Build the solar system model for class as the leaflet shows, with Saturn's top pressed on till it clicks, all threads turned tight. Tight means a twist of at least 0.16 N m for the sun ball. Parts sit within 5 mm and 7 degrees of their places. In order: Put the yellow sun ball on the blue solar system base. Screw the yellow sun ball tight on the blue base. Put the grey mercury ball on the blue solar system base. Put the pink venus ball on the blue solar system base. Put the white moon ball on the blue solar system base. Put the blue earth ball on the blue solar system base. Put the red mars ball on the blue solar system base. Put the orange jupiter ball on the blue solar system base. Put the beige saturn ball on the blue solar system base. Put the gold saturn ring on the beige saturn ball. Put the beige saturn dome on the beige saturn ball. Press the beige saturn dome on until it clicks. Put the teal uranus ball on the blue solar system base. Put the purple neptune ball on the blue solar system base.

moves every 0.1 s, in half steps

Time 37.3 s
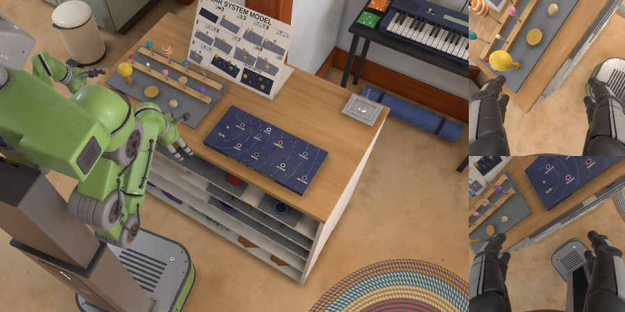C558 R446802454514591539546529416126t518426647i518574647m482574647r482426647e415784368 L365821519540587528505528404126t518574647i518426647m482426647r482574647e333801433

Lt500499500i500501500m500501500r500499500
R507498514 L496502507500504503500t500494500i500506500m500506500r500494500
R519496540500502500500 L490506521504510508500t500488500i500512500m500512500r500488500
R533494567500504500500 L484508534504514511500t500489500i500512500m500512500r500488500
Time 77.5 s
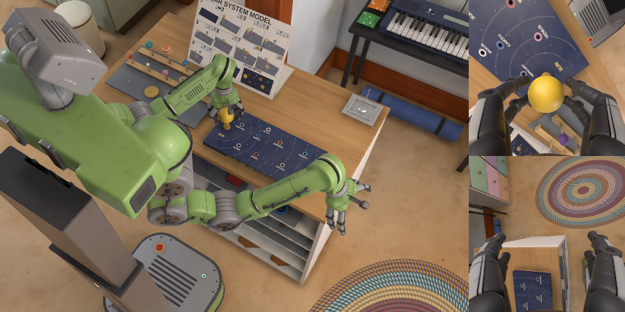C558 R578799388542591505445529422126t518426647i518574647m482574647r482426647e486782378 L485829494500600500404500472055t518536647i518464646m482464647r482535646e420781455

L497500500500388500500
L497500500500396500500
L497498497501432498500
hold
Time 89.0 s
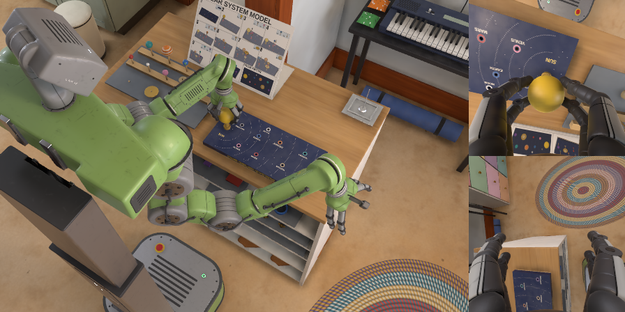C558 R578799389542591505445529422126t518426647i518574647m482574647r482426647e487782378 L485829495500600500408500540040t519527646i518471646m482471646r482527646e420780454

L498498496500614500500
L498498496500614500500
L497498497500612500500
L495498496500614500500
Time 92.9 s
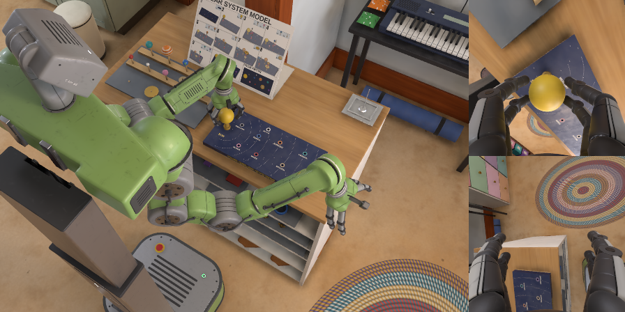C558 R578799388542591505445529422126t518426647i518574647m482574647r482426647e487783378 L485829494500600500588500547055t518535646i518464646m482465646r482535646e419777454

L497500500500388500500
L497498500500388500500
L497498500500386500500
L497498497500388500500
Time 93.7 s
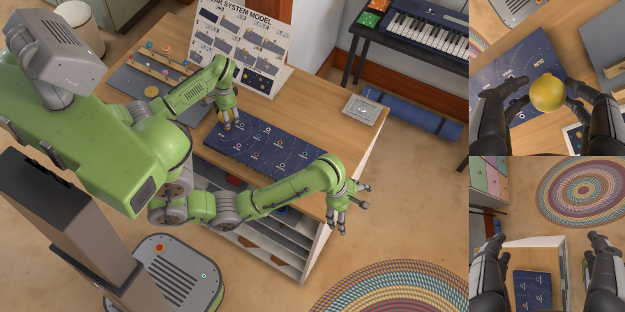C558 R578799388542591505445529422126t518426647i518574647m482574647r482426647e487783378 L485829494500600500448500585055t518535646i518464646m482465646r482535646e419780454

L497498500500388500500
L497498500500388500500
L496500499500388500500
L497498497500386500500
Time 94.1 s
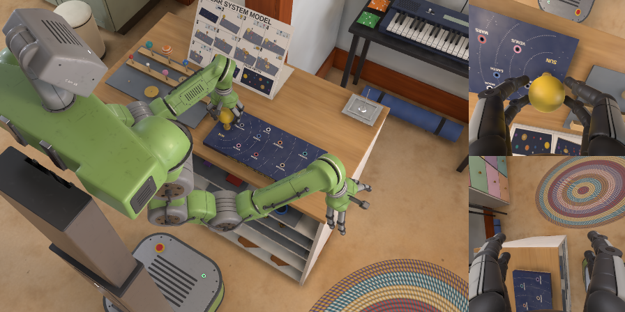C558 R578799388542591505445529422126t518426647i518574647m482574647r482426647e487783378 L485829494500600500405500531055t518535646i518464646m482465646r482535646e420781455

L497498497500388500500
L497498500500388500500
L497500500500388500500
L497498500501388498500
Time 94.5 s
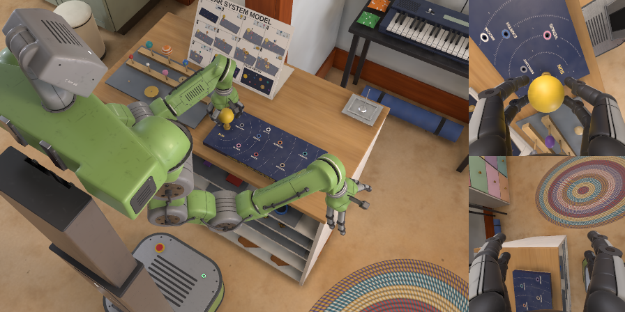C558 R578799388542591505445529422126t518426647i518574647m482574647r482426647e487783378 L485829494500600500418500443055t518535646i518464646m482465646r482535646e420781455

L497498497501394498500
L496498499498432499500
L497498500498474499500
L497498500
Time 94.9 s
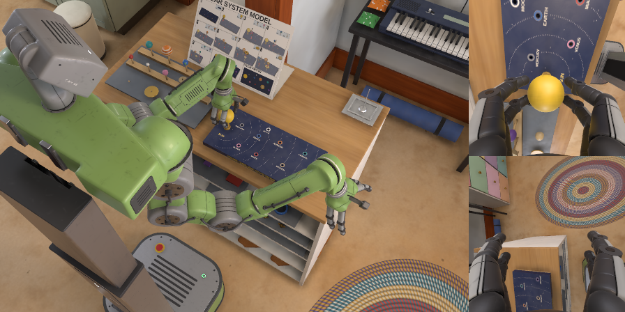C558 R578799388542591505445529422126t518426647i518574647m482574647r482426647e487783378 L485829494500600500455500410055t518535646i518464646m482465646r482535646e420782455

hold
Lt500498500i500503500m500503500r500498500
Lt500496500i500505500m500505500r500495500
hold
Lt500496500i500505500m500505500r500495500
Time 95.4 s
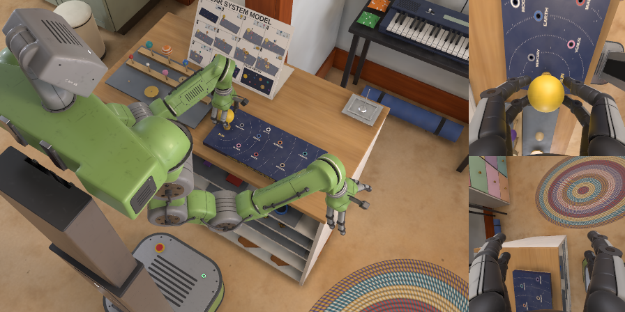C558 R578799388542591505445529422126t518426647i518574647m482574647r482426647e487783378 L485829494500600500455500411049t518533646i518467646m482468646r482533646e420782455

Lt500496500i500505500m500501500r500495500
Lt500496500i500501500m500499500r500495500
Lt500501500m500501500r500499500
Lt500497500i500507499m500508499r500495499
Lt500493498i500514497m500514497r500489497
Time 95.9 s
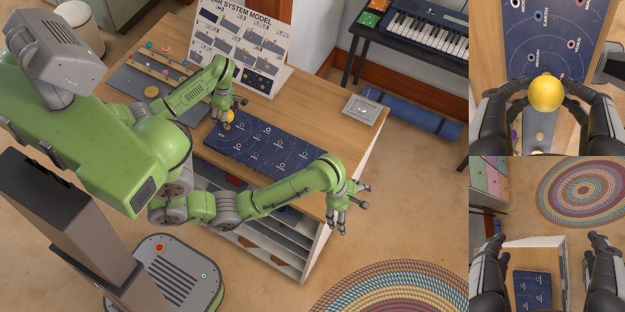C558 R578799388542591505445529422126t518426647i518574647m482574647r482426647e487783378 L485829494500600500455500411043t518529646i518470647m482470647r482529646e420782455

Lt500490498i500517496m500517496r500485496
Lr500485496
hold
Li500514496m500514496
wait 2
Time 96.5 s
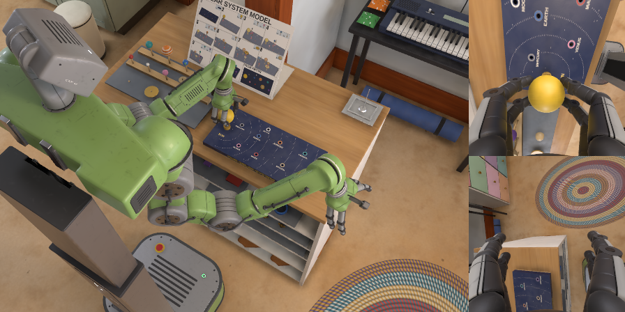C558 R578799388542591505445529422126t518426647i518574647m482574647r482426647e487783378 L485830494500600500455500411041t518528646i518471646m482471646r482528646e420782455

L497498497500546500500
L497498497500590500500
L497498497500612500500
L497498497500612500500
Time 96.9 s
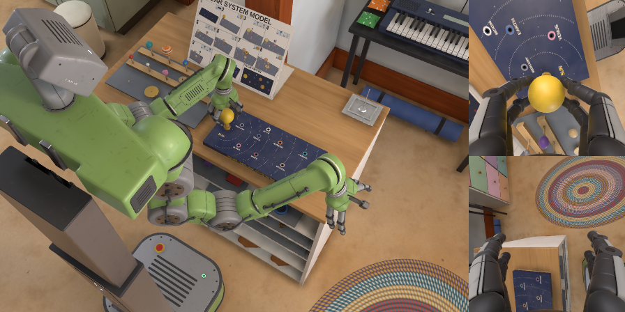C558 R578799389542591505445529422126t518426647i518574647m482574647r482426647e487783378 L485830494500600499412500453041t518528646i518471646m482471646r482528646e420781455

L497498497501614498500
L497496497501614498500
L497496497500614500500
L497498497500612500500
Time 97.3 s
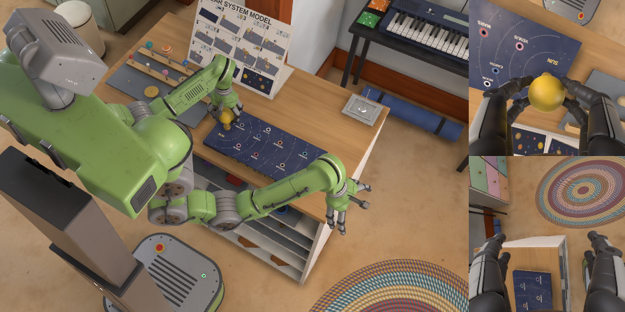C558 R578799389542591504445529422126t518426647i518574647m482574647r482426647e487783378 L485830494500600500405500532041t518528646i518471646m482471646r482528646e420781455

L497498497500612500500
L497496497500612500500
L497496497500614500500
L497498497501614498500
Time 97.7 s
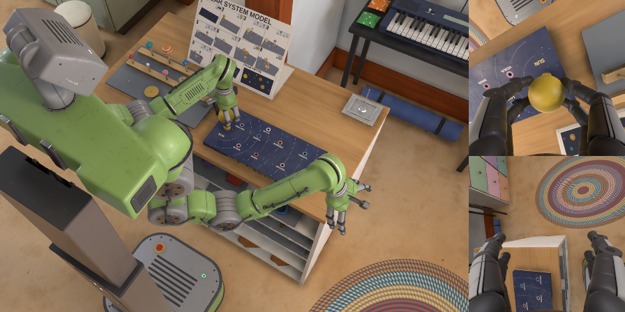C558 R578799389542591504445529422126t518426647i518574647m482574647r482426647e487783378 L485830494500600500449500586041t518528646i518471646m482471646r482528646e420779455

L497498497501612498500
L497496497500612500500
L497496497500614500500
L497498497500614500500
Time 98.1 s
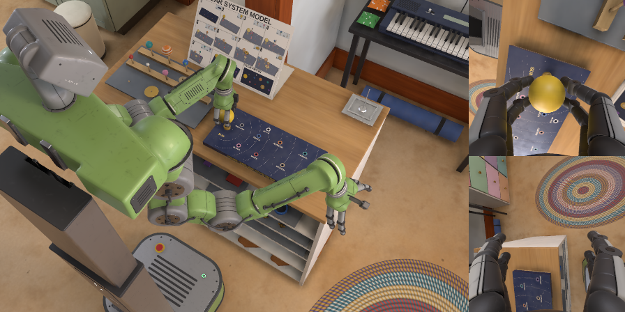C558 R578799388542591504445529422126t518426647i518574647m482574647r482426647e487783378 L485830494500600500527500596041t518528646i518472646m482472646r482528646e419778454

L497496497500612500500
L497496497500612500500
Re502498501 L497498497500614500500e500500500
L497496497500614500500
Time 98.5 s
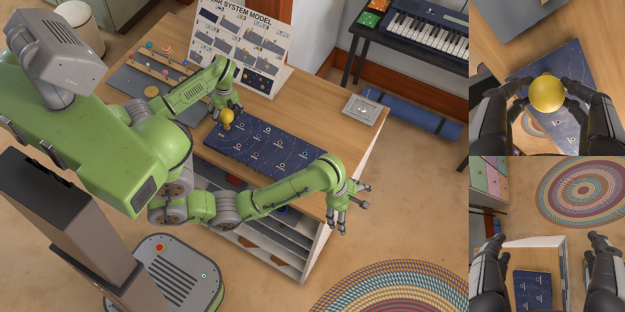C558 R578799388542591505445529422126t518426647i518574647m482574647r482426647e487782378 L485830494500600501593500537041t518528646i518472646m482472646r482528646e419777454

L497496497500612500500
L497498497500612500500
L497496497500614500500
L497496497500614500500
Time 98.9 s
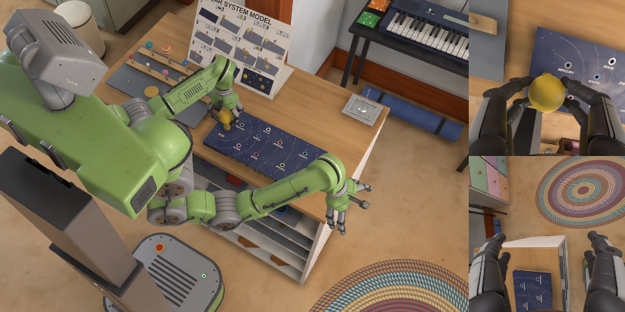C558 R578799389542591504445529422126t518426647i518574647m482574647r482426647e486782378 L485830494500600501591500458041t518528646i518471646m482472646r482528646e419776454

L497498497500614500500
L497498497500612500500
L497496497500612500500
L496496499500606500500
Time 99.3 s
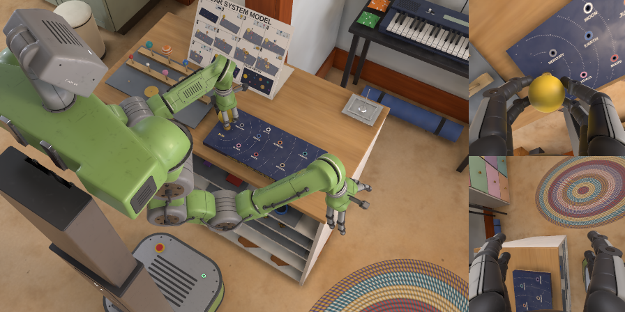C558 R578799389542591505445529422126t518426647i518574647m482574647r482426647e486782378 L485830494500600500532500405041t518528646i518471646m482471646r482528646e419774454

L496496499500568500500
L497496497500526500500
hold
hold
Lt500493498i500511498m500510498r500489497
